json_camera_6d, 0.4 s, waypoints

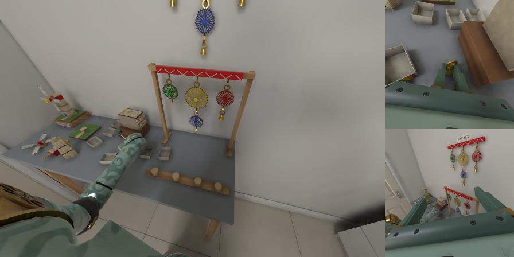R 213 -136 31, -54 -50 67, 83 -44 34, 110. L -381 94 741, -60 15 79, 63 -51 58, 18. Base. Head 24 42. Camera 585, 0 -74 -67
{"right": {"position": [0.213, -0.136, 0.031], "rotation": [-0.121, -0.746, -0.654, 0.831, -0.437, 0.345], "gripper": 0.110}, "left": {"position": [-0.381, 0.094, 0.741], "rotation": [-0.490, -0.845, -0.216, 0.632, -0.515, 0.580], "gripper": 0.018}, "base": [0.000, 0.000, 0.000], "head": [0.421, 0.732]}

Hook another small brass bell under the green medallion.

{"right": {"position": [0.213, -0.136, 0.031], "rotation": [-0.121, -0.746, -0.654, 0.831, -0.437, 0.345], "gripper": 0.110}, "left": {"position": [-0.381, 0.089, 0.736], "rotation": [-0.490, -0.845, -0.215, 0.631, -0.514, 0.580], "gripper": 0.013}, "base": [0.000, 0.000, 0.000], "head": [0.420, 0.732]}
